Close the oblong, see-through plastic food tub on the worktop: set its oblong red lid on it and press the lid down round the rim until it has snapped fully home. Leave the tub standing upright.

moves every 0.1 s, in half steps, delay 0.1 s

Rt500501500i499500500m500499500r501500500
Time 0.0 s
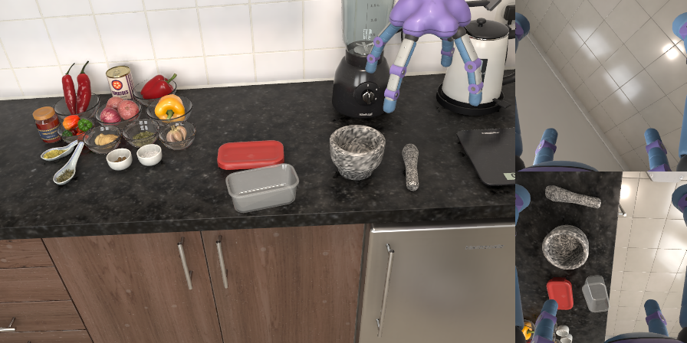C539 R569619463500600500432500426196t500390679i609500679m500609679r391500679 L510601252448585492499509600195t500610679i610500679m500390679r390500679

R489502502495500503500t500512500i488500500m500488500r512500500
R472504509490500508500
R450508516483502515500t500510499i490500499m500490499r510500499
R430508525475504522500t500506499r503500499
R419506528472506527500t500499500i499500500m500499500r501500500
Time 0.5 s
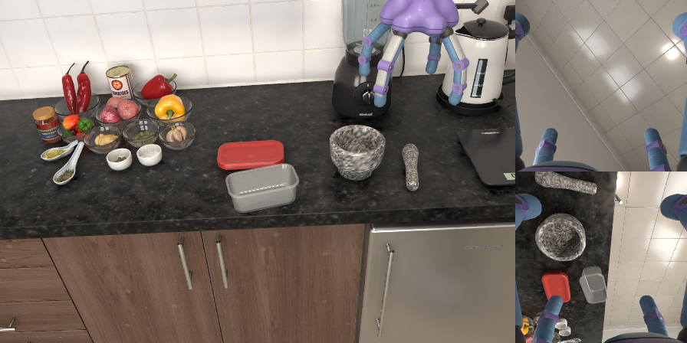C539 R562620465492599491432488428172t500404679i596500679m500596679r404500679 L510601252448585492499509600195t500610679i610500679m500390679r390500679

R416504530472508529500t500503502i487500502m500487502r513500502
R417502528473510531500t500501500i498500500m500498500r502500500
R419500528473512531500t500507501i488500501m500488501r512500501
R419500526475512532500t500500499i505500499m500505499r495500499
R420502524477512532500
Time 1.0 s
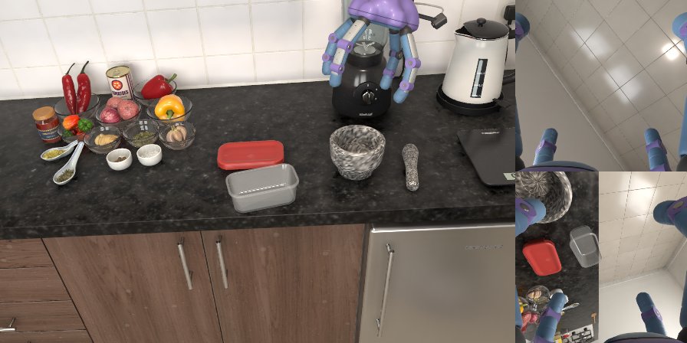C539 R541621472467589469434454440158t500409680i586500680m500586680r413500680 L509601252448585492499509600195t500610679i610500679m500390679r390500679

R423502519477514532500
R427504518475514534500
R431506517475512534500
R434508513477512534500
R440512512479514533500
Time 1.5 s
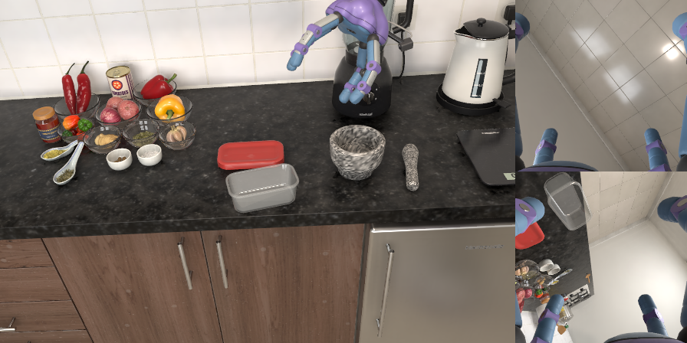C539 R522622476441568457445427459167t500406679i593500679m500593679r407500679 L510601252448585492499509600195t500610679i610500679m500390679r390500679

R446514514477516532500
R448516514477516532500
R453516513477516532500
R458518514479518533500
R464518517480520531500
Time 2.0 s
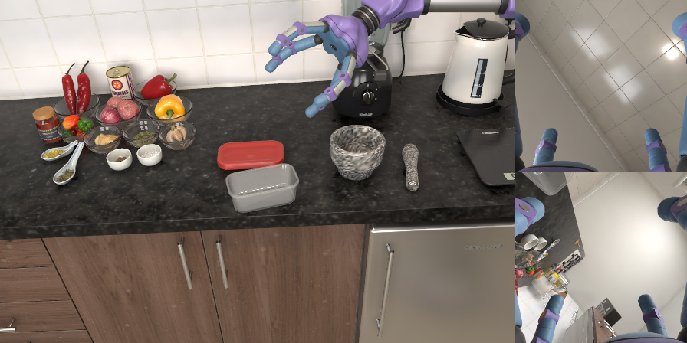C539 R508624479420540455464408482167t500406679i593500679m500593679r406500679 L509601252448585492499509600195t500610679i610500679m500390679r390500679

R466518516480522529500
R468518516478524528500
R473518515478526526500
R474514515481528523500
R474510515482532519500
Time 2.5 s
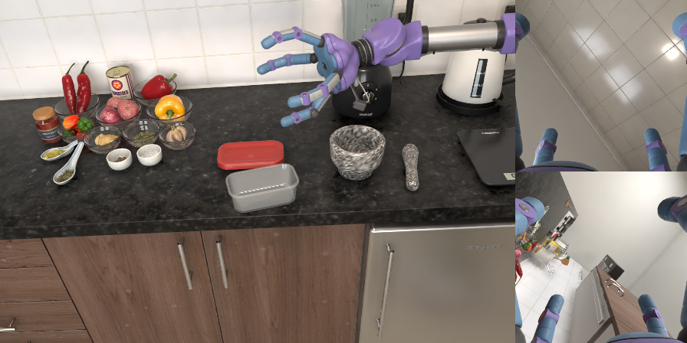C539 R500628484406512468486401505167t500406679i593500679m500593679r406500679 L509601252448585492499509600195t500610679i610500679m500390679r390500679

R476504516480534516500
R480498516479534512500
R482494519481534504500
R484490519482534496500
R488488518484532491500
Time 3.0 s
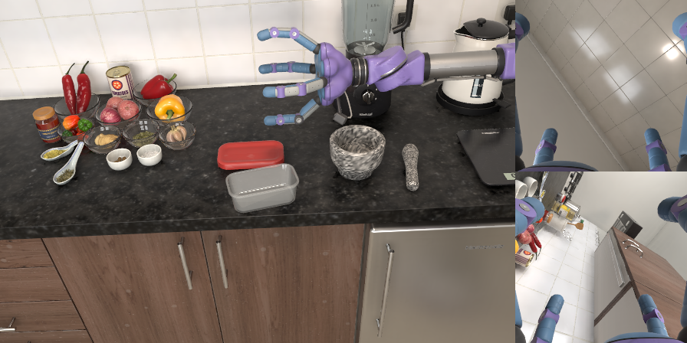C539 R495627490400500496500403524167t500406679i593500679m500593679r406500679 L510601252448585492499509600195t500610679i610500679m500390679r390500679

R490490518485528485500
R494496519484526478500
R498498520483524474500
R504498521483520472500
R505502526484516468500
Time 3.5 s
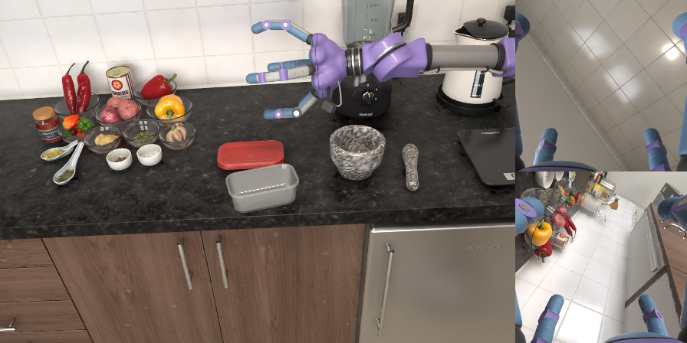C539 R494626496403517518491408538168t500406679i593500679m500593679r406500679 L510601252448585492499509600195t500610679i610500679m500390679r390500679

R507504526482514466500
R507508528480510465500
R506512530480506467500
R498520530478504469500
R488530528475502471500
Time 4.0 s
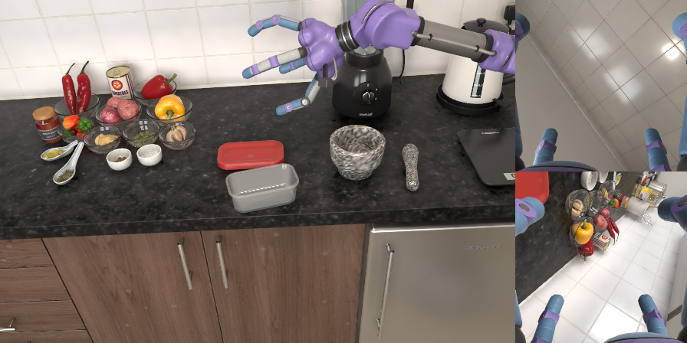C539 R496629504414547521470421554168t500406679i593500679m500593679r406500679 L510601252448585492499509600195t500610679i610500679m500390679r390500679

R475548523473500470500
R466566518476500469500
R456584503478500467500
R454594487480500465500
R458588473484498468500
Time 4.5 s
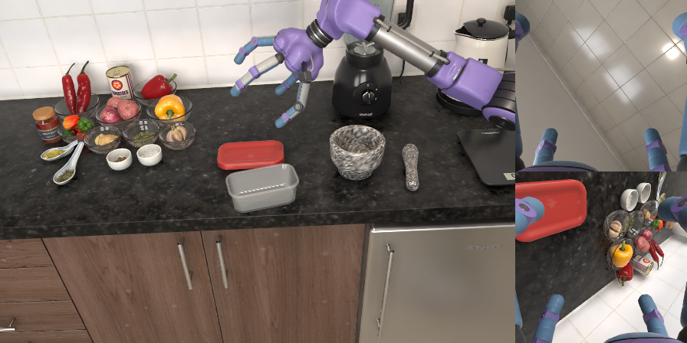C539 R489646507431572506450446568168t500406679i593500679m500593679r406500679 L510601252448585492499509600195t500610679i610500679m500390679r390500679

R468568469489498473500
R482542478495500483500
R492516490
hold
hold
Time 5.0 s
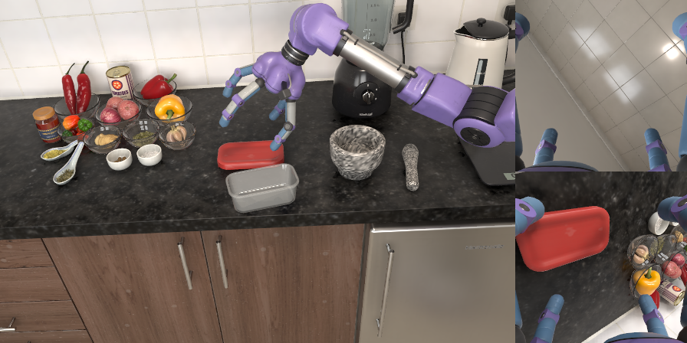C539 R483658502443582500442460571168t500406679i593500679m500593679r406500679 L510601252448585492499509600195t500610679i610500679m500390679r390500679

hold
R484518501
R467536503
R450552504
R444560507
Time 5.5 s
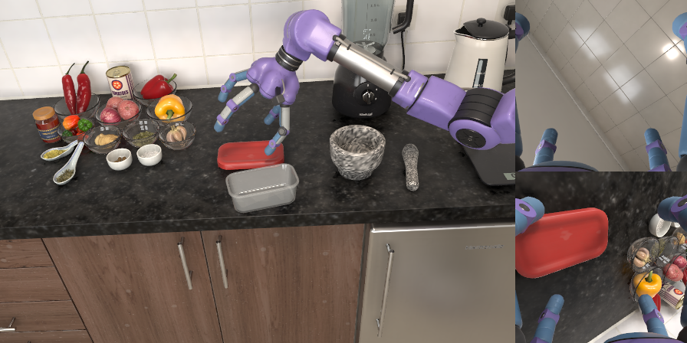C539 R478663502444583500441460571168t500406679i593500679m500593679r406500679 L509601252448585492499509600195t500610679i610500679m500390679r390500679

R454562505
R469558502
R485542501
R494528501
R498514502
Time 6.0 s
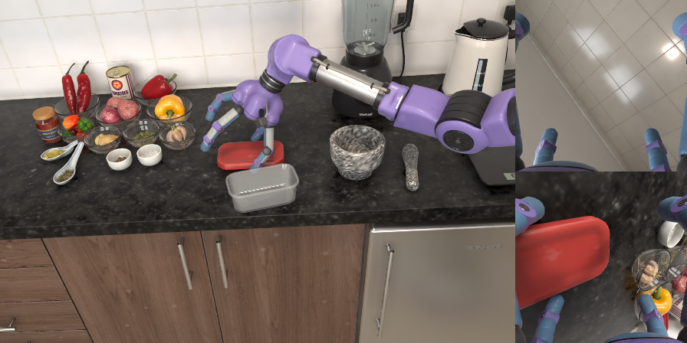C539 R470676503444583500441460571168t500406679i593500679m500593679r406500679 L509601252448585492499509600195t500610679i610500679m500390679r390500679

hold
hold
R500502500500500498500t500509500i494500500m500494500r506500500
Rt500515500i488500500m500488500r512500500
Rt500512500i488500500m500488500r512500500
Ri488500500m500488500r512500500
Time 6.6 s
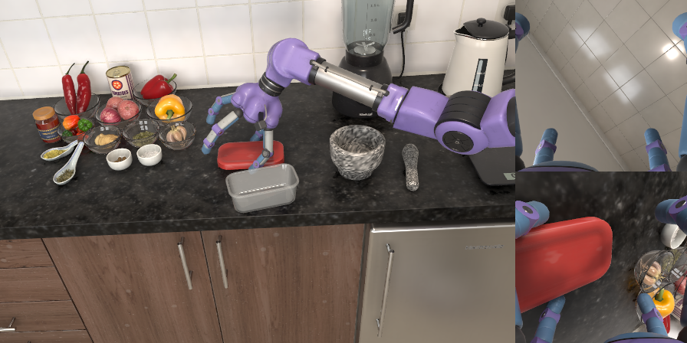C539 R469678503444583500441460571153t500415679i588500679m500588679r412500679 L509601252448585492499509600195t500610679i610500679m500390679r390500679

Rt500502500i495500500m500495500r505500500
Rt500490500i495500500m500495500r498500500
Rt500495500r503499500
Rt500501500i493500500m500493500r508499500
Rt500506500i494500500m500494500r509499500
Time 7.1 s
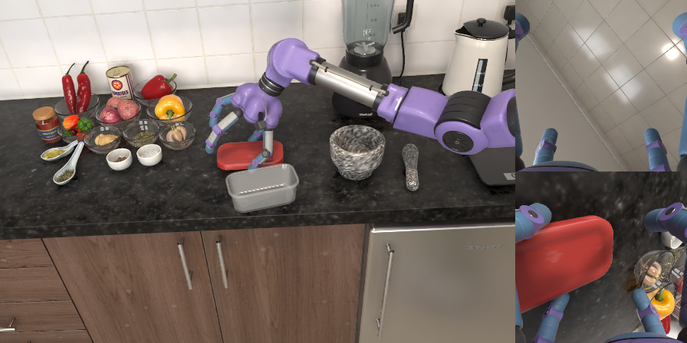C539 R469678503444583500441460571143t500413679i576500679m500576679r419501679 L510601252448585492499509600195t500610679i610500679m500390679r390500679

Ri499500500m500499500r501500500
Rt500507500i497500500m500497500r503499500
Rr504498500
Rt500506500i496500500m500496500r507497500
Rr506497500
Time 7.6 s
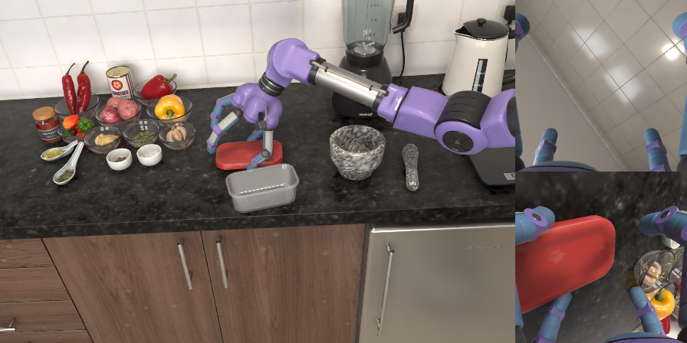C539 R469678503444583500441460571132t500419679i570500679m500570679r423502679 L509601252448585492499509600195t500610679i610500679m500390679r390500679

hold
hold
R502478490500498500500
R504456478500496500500
R506434469500494500500
R510426461500492500500
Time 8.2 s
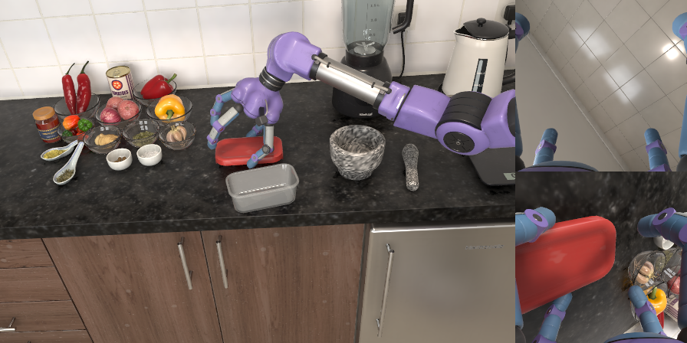C539 R470672500444583499440460569129t500420679i568500679m500568679r423503679 L510601252448585492499509600195t500610679i610500679m500390679r390500679

R512424449500492500500
R514432440500490500500
R515452427500488500500
R519472418500486500500
R520488410498484500500
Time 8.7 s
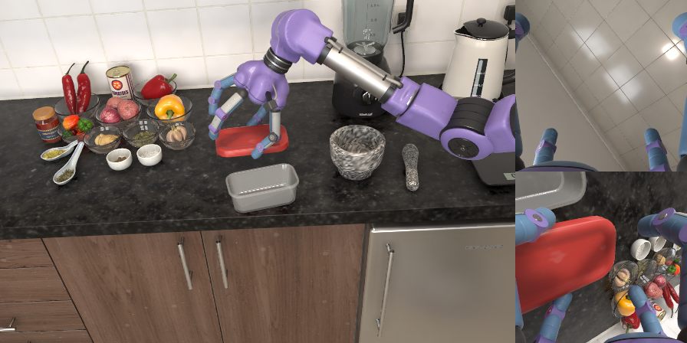C539 R474656485443582496435459564129t500420679i568500679m500568679r423503679 L509601252448585492499509600195t500610679i610500679m500390679r390500679

R520496412498484498500
R517502426498488498500
R511502445500492500500
R506502471498494500500
R502500490
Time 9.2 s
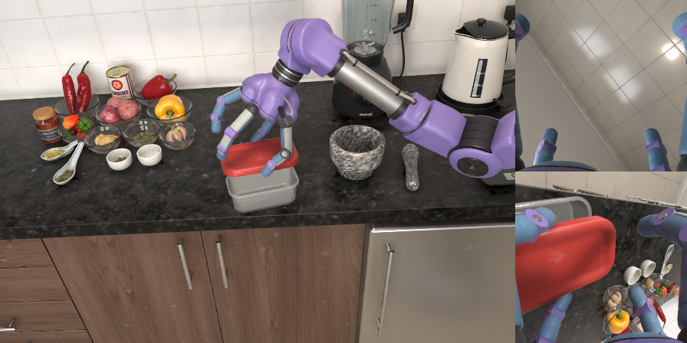C539 R478655466444582491429458557129t500420679i568500679m500568679r423503679 L510601252448585492499509600195t500610679i610500679m500390679r390500679

R500500500
hold
hold
R505522495493500503500
R512540490484500507500
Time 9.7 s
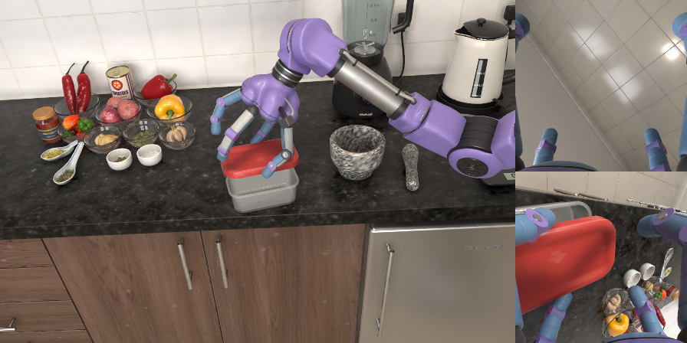C539 R478655466444582489429459557129t500420679i568500679m500568679r423503679 L509601252448585492499509600195t500610679i610500679m500390679r390500679

R511542494484500507500
R506530501489500506500
R500520502
R500514500
R499510496
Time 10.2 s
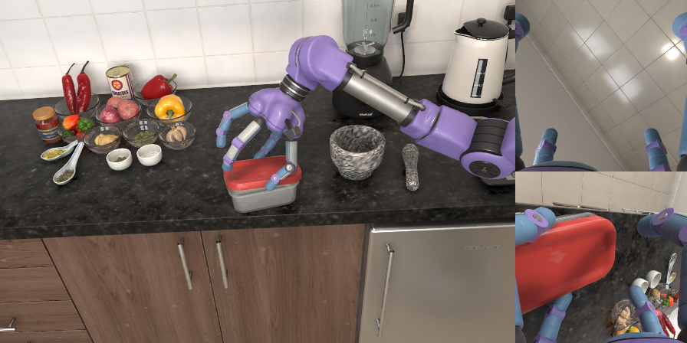C539 R480663465441578482430462561129t500420679i568500679m500568679r423503679 L510601252448585492499509600195t500610679i610500679m500390679r390500679

R498506491
R496502491
R494502489502500498500
R496508491507500497500
R496514491511500494500
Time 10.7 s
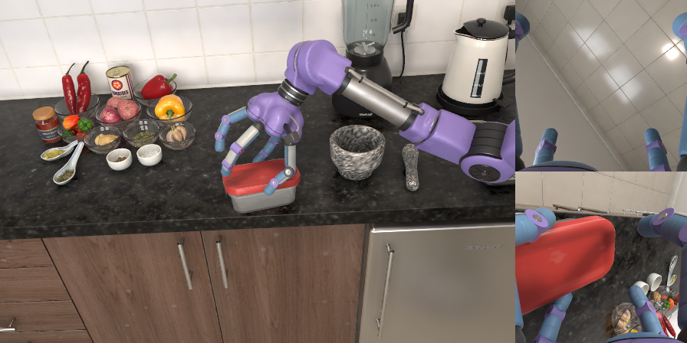C539 R479665462441579482430461560129t500420679i568500679m500568679r423503679 L510601252448585492499509600195t500610679i610500679m500390679r390500679

R497516493513500495500
R495514493513500495500
hold
R498502498
hold
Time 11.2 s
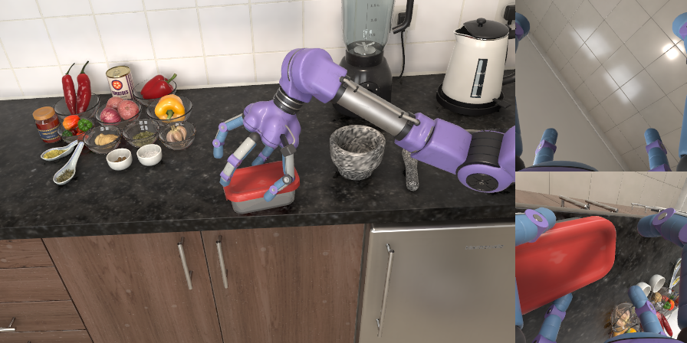C539 R478668461445583490428459556129t500420679i568500679m500568679r423503679 L510601252448585492499509600195t500610679i610500679m500390679r390500679

hold
R500502500502500500500
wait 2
Rt500502500r503498500
Rt500499500r500499500
Rt500498500i502500500m500502500r498500500
Rt500495500i505500500m500505500r496499500
R500500500t500490500i517500500m500517500r490499500
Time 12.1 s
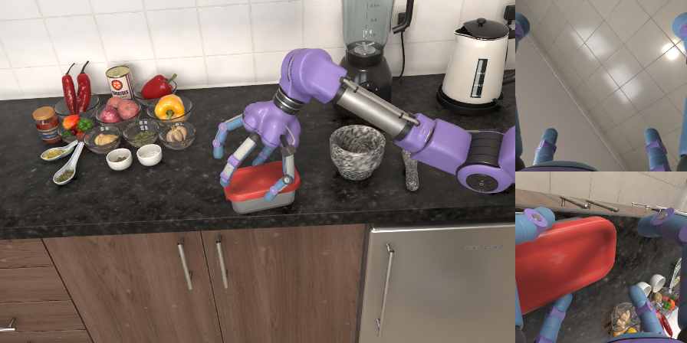C539 R478668461445583490428459556131t500419679i569500679m500569679r422504679 L509601252448585492499509600195t500610679i610500679m500390679r390500679

Rt500490500i517500500m500517500r488497500
Rt500498500r495498500
Rt500503500r500498500
hold
hold
R500494500
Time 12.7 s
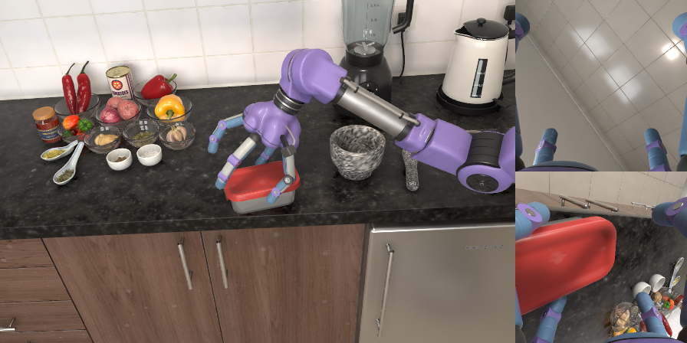C539 R478668461445583490428458556154t500413679i586500679m500586679r413500679 L509601252448585492499509600195t500610679i610500679m500390679r390500679

R500482500
R500470500
R500464500
R494470499t500514500i488500500m500488500r512500500
R488484498498502500500
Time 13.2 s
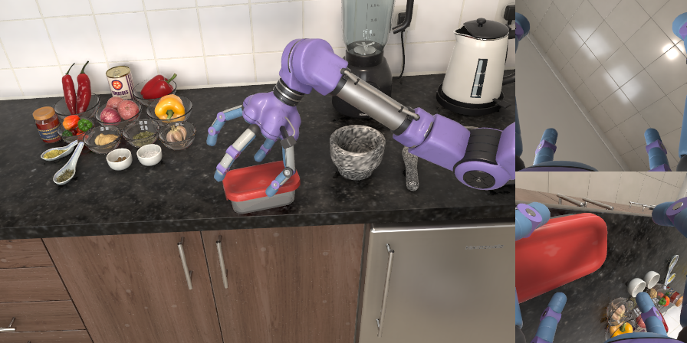C539 R478662461444583490428458556153t500414679i586500679m500586679r413500679 L510601252448585492499509600195t500610679i610500679m500390679r390500679

R482496496i488500500m500488500r512500500
R480500496498502500500i488500500m500488500r512500500
R482500496498502500500t500502500i488500500m500488500r512500500
R484500497t500504500i490500500m500490500r511500500
R488500498500502500500t500510500i495500500m500495500r505500500
